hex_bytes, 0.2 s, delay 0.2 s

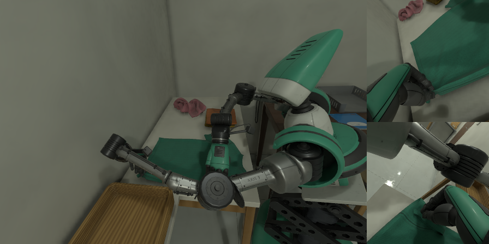R 98 510 466, 0 100 -5, -26 -5 -97, 0, tips 15 46 125, 23 52 126, 4 47 126, -12 47 122, -28 49 109. L -212 517 547, -1 100 -4, -19 -4 -98, 0, tips 16 -40 126, 21 -54 126, 4 -50 126, -12 -47 122, -28 -49 110. Base. Camera 553, -4 48 88, 100 9 0

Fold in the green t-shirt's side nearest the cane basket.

800800800800800800FFF7F477682880584D81B7FD83680C80081A8007FF81A800800800800800800800FFF800800800800800800800800800800800800800800800800800800
